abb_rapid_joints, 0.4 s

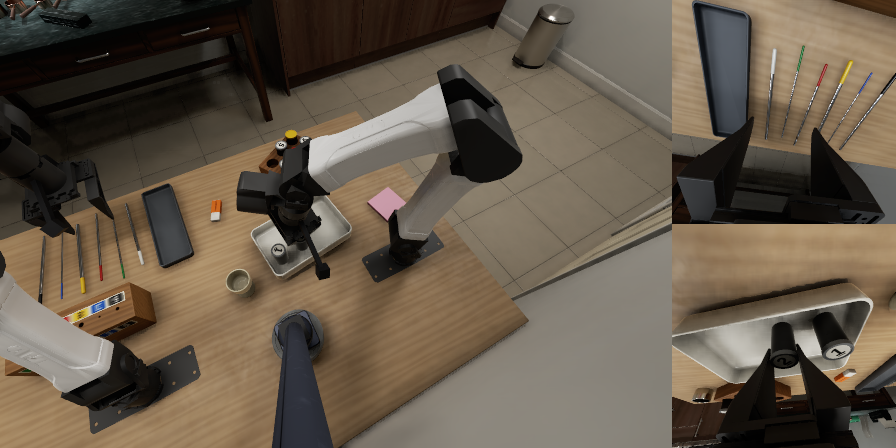R joints 62 -10 130 48 107 52, 189 -92 48, 35 5 -93, -14 99 0, 31. L joints 1 22 81 75 89 1, 397 293 110, 5 -1 -100, 0 100 -1, 75. Camera -102 -31 627, 43 -23 -87, -47 -88 0
T_ROB_R: MoveAbsJ [62.0,-10.0,129.9,47.6,106.9,52.0], vmax, fine, tool0;
T_ROB_R: g_MoveTo 31.5;
T_ROB_L: MoveAbsJ [0.8,21.7,80.8,74.9,89.4,0.9], vmax, fine, tool0;
T_ROB_L: g_MoveTo 75.0;

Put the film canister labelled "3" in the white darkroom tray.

T_ROB_R: MoveAbsJ [62.0,-10.0,130.3,47.0,106.9,52.0], vmax, fine, tool0;
T_ROB_R: g_MoveTo 46.2;
